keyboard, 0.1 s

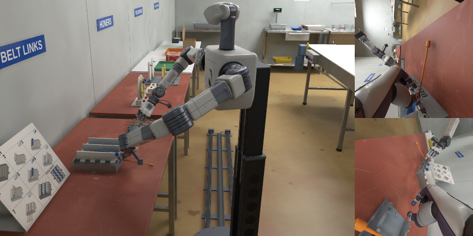R -223 779 1931, -55 83 7, -11 0 -99, 7, tips 15 31 124, 15 63 125, 6 43 74, -10 40 66, -21 40 59. L -264 795 1530, -57 73 38, -56 0 -83, 4, tips 15 -33 124, 15 -61 125, 6 -43 74, -10 -40 66, -21 -39 59. Base. Camera 848, 0 36 93, 100 0 0

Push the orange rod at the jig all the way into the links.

R> w7
